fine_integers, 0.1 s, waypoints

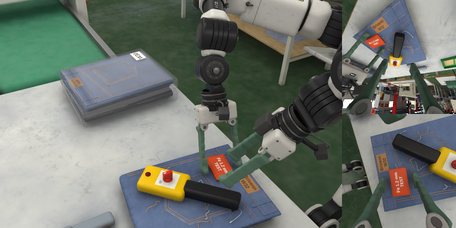R 573 -181 57, 8 40 -91, 98 -19 0, 77. L 631 -69 172, 40 -42 -81, 72 69 0, 68. Camera 1006 360 726, -38 -71 -60, -88 47 0
57308,-18123,5666,-21895,-18013,-4680,7666,63085,-6927,17224,10049,23460,-3236,6808

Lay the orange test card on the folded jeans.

57296,-18123,5676,-21859,-17998,-4659,7736,63076,-6932,17206,10203,23410,-3287,6808
